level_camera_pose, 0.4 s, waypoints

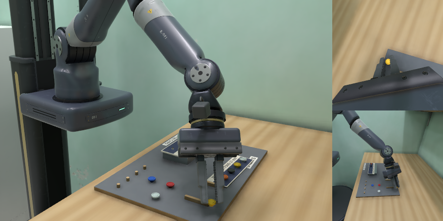R 86 313 509, 3 82 -56, -100 0 -6, 15. Camera 355, 0 29 96, 100 -2 0
R521578377503582444400500494015

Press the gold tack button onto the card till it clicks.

R519571395503583444400500494000
